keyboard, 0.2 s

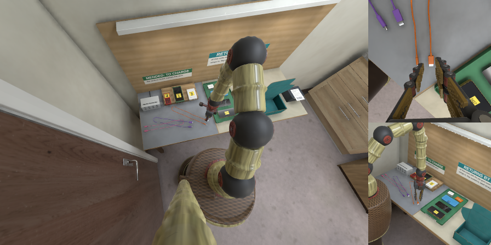R 195 989 421, 0 100 -1, 41 1 91, 27. Base. Camera 1055, 0 93 36, 100 0 0

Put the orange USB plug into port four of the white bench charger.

> a7 f10 w5 x3
